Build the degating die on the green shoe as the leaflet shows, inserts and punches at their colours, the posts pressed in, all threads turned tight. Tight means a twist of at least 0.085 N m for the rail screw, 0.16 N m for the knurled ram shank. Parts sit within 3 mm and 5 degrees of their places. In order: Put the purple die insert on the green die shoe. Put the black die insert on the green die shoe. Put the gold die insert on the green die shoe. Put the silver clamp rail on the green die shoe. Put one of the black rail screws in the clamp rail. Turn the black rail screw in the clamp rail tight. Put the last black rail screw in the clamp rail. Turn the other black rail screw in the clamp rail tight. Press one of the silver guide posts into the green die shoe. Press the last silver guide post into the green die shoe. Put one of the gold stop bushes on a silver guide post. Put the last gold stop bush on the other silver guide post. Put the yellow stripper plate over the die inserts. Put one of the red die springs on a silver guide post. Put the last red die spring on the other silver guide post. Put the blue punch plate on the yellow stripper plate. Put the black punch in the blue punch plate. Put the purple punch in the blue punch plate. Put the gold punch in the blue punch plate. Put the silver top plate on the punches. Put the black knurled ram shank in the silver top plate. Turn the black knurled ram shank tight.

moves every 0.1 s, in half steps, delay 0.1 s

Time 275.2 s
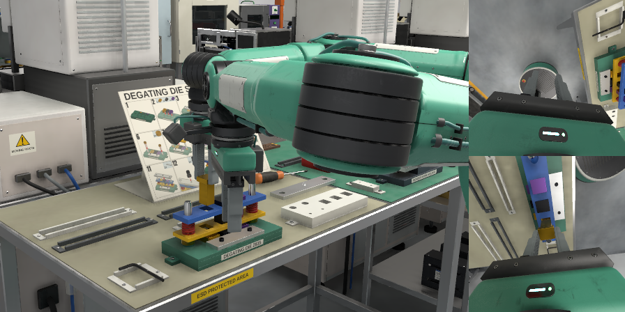C516 R485597534500600501569501428032e557541593 L499592464500600500480500598036e527528375

hold
hold
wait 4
R504496504
hold
hold
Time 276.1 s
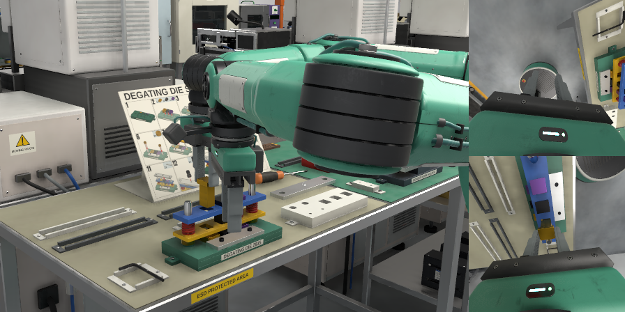C516 R485597534500600501569501428032e557542593 L499592464500600500480500598036e527529375

hold
R502498500
R500502502500500498500
R500506504
R502506502
R502506502
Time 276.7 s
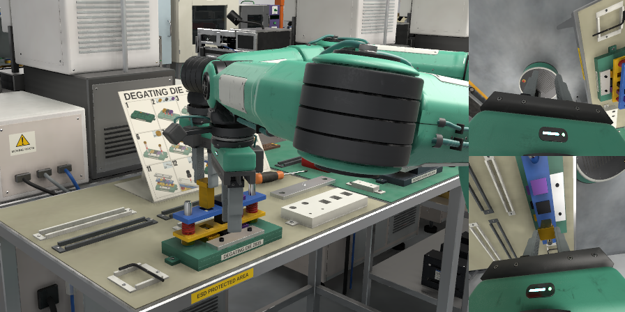C516 R485599534501600501569500428032e557542593 L499592464500600500480500598036e527529375

R504508502
R504510502
R504510502500500500500
R502508502
R504508502
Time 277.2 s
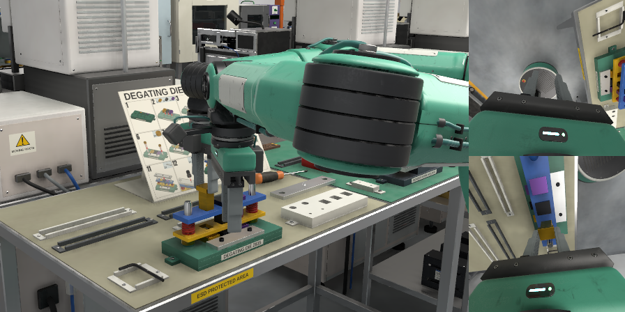C516 R485602534500600500569500427032e557544593 L499592464500600500480500598036e527529375

R504508502
R504508502
R502508502
R502508502
R504508502
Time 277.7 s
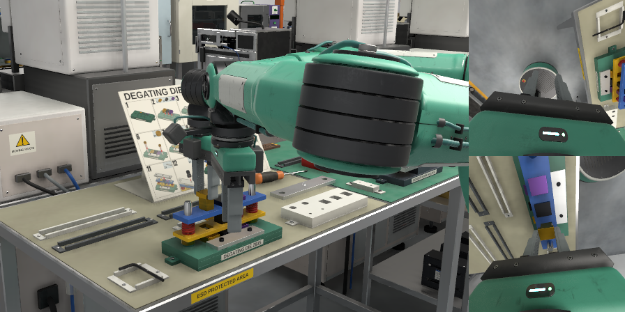C516 R485605534500600500569500427032e557546593 L499592464500600500480500598036e527529375

R504508502
R504508502
R504508502
R502508502
R502508502
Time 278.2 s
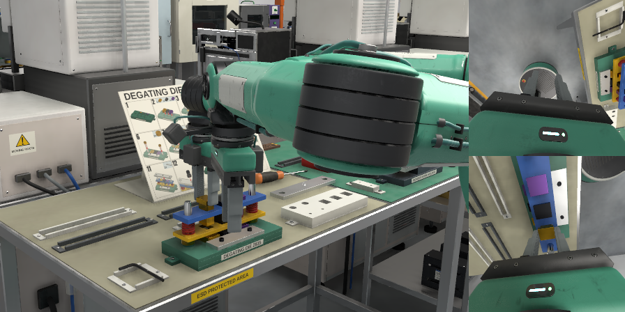C516 R485608534500600500569500427032e557547593 L499592464500600500480500598036e527529375

R502508502
R504508502
R504506502
hold
hold
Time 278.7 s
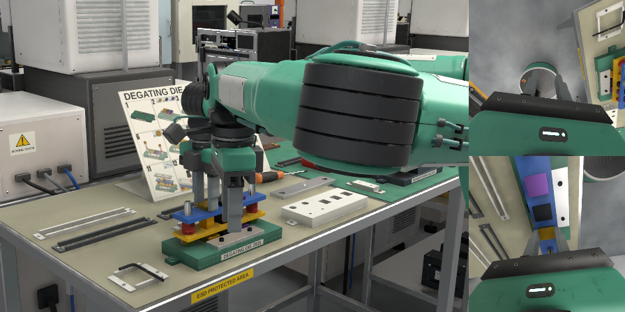C516 R485611534500600500569500427032e557549593 L499592464500600500480500598036e527529375

R502498502500500500510
R502498502500500500509
hold
R504498500
R504488502
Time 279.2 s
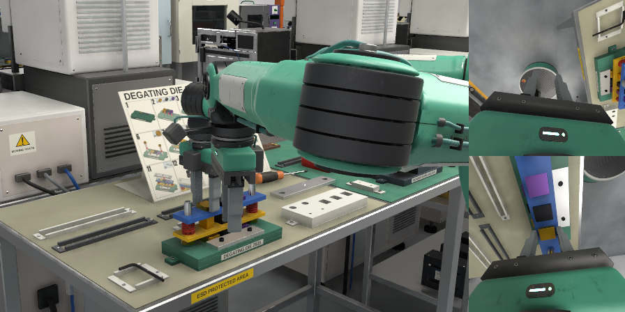C516 R485611534500600500569500427041e556549593 L499592464500600500480500598036e527529375

R504468504
R513452519500500500522
R531446544
R544454570
R553470589
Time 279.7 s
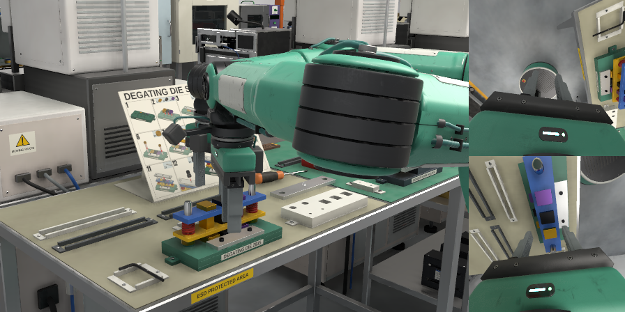C516 R489601541500600500569500427063e559544599 L499592463500600501480499598036e527529375

R560484601
R564492606e564490594
R567496608
R569498610
R569500612
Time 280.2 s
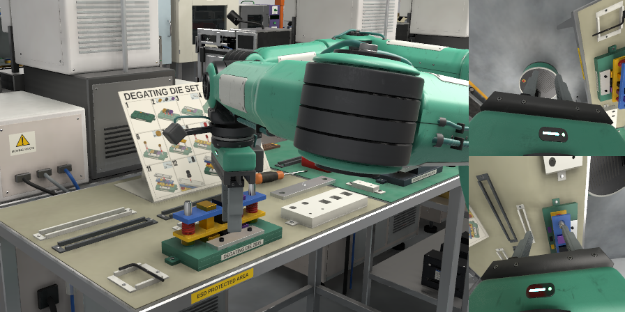C516 R506598568500600500569500428063e575541624 L499592464500600501480499598036e527529375

R569500610
R569498610
R569498612
R567498610
R567498610e597498548
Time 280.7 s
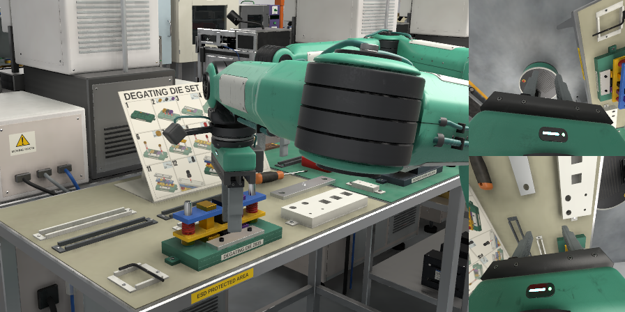C516 R524598598500600500569500427063e601542645 L499592464500600501480499598036e527529375

R567502608e599498542
R566508606
R560526599
R551546585
R540566566
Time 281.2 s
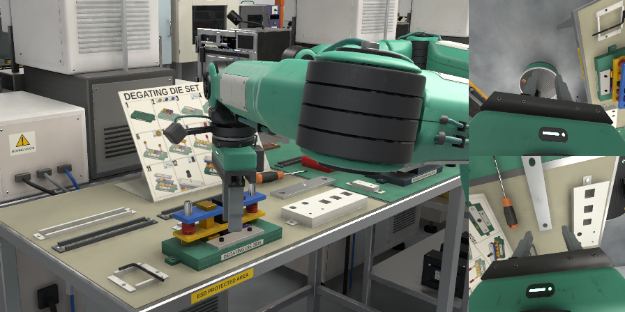C516 R542602626501600500569500427063e627544655 L499591464500600500480500598036e527528375

R529580544
R518578525500502502500
R507558510e502516500
R504534502
R502512500
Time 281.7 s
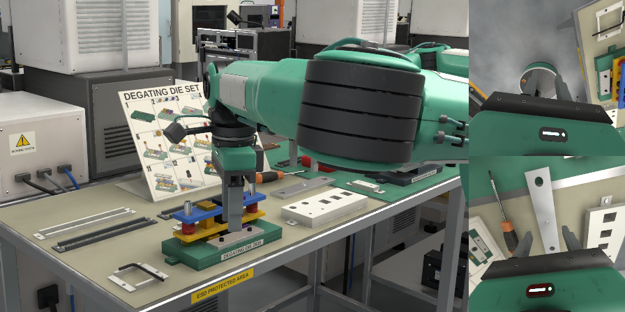C516 R547621635500600500568500427063e636550657 L499591464500600500480500598036e527528375

R502502500
hold
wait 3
R500498496
hold
hold
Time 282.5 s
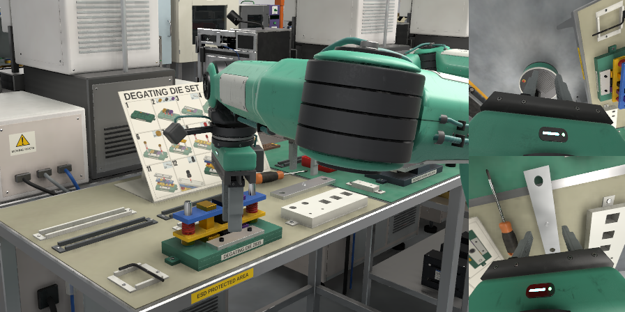C516 R547622635500600500568500427063e636551657 L499592464500600500480500598036e527528375

hold
R504516502
R506534502502498500500
R506544502
R504542502
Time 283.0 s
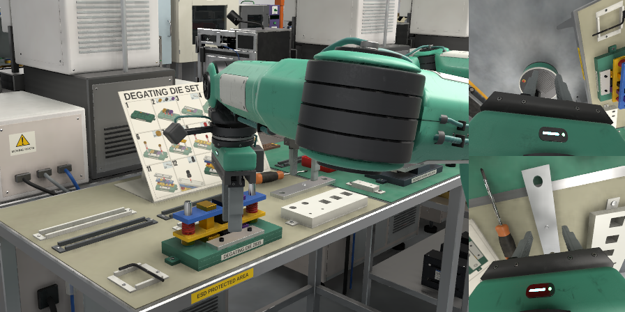C516 R547627635500600501569501428063e635552657 L499592464500600500480500598036e527528375

R504534500
R502522500
R502510498
R500502498
hold
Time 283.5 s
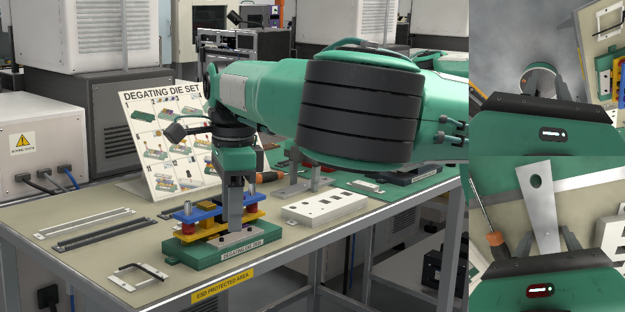C516 R548634635500600501569500428063e635555656 L499592464500600500480500598036e527528375

hold
R502498500500500500460
R502498500500500500460
R502498500500500500460
R502498500500500500490
R502494500500500500490
R502476500500500500490
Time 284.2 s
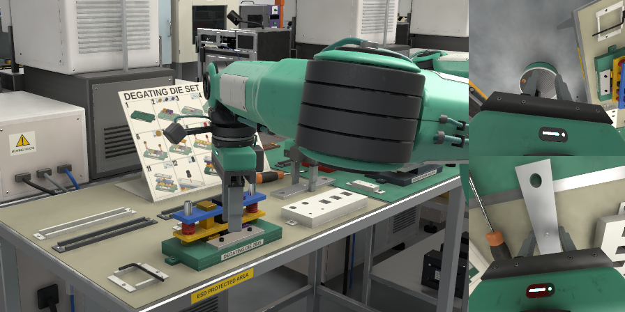C516 R548634635500600501569500428048e634555656 L499592464500600500480500598036e527528375

R502454500
R500432498
R500416496
R498410492e494468500
R493410486e492466500
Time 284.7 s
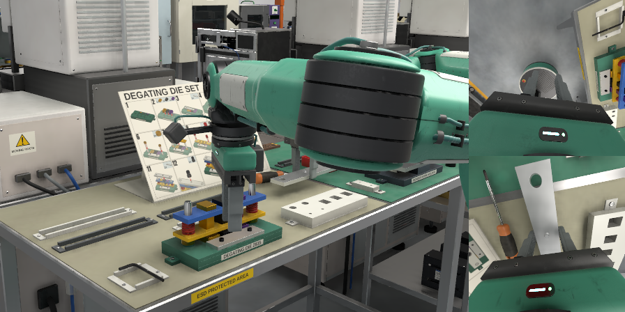C516 R548622635500600501569500428048e636552657 L499591464500600500480500598036e527528375

R488412475e482472497
R482412463e470468494
R471422446
R460434428
R451454409
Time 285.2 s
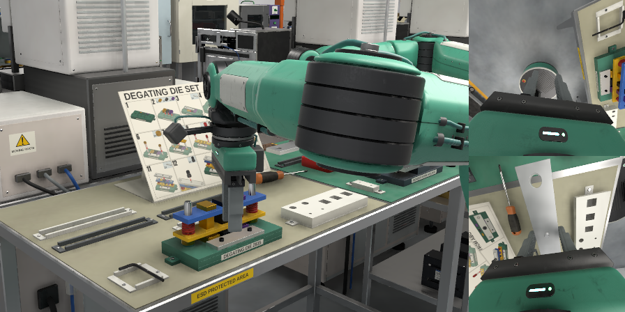C516 R543600627500600501569500427048e630543656 L499592464500600500480500598036e527529375

R444474397
R441486391
R441492389e401492456
R441494389e401492448
R439494387e398496438
